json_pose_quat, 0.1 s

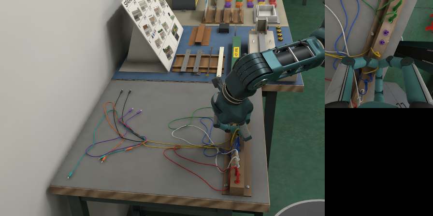R 375 109 43, -23 -33 -92, -97 13 20, 0, tips 0 -9 136, 6 3 136, -8 5 136. Base. Camera 411 978 677, 16 -83 -54, -99 -16 -6
{"arm": {"position": [0.375, 0.109, 0.043], "rotation": [0.200, 0.659, -0.724, 0.044], "gripper": 0.000, "thumb": [0.000, -0.009, 0.136], "index": [0.006, 0.003, 0.136], "middle": [-0.008, 0.005, 0.136]}, "base": [0.000, 0.000, 0.000]}

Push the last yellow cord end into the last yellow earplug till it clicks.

{"arm": {"position": [0.375, 0.109, 0.059], "rotation": [0.162, 0.664, -0.729, 0.035], "thumb": [0.000, 0.003, 0.127], "index": [-0.008, -0.005, 0.123], "middle": [0.008, -0.004, 0.123]}, "base": [0.000, 0.000, -0.001]}
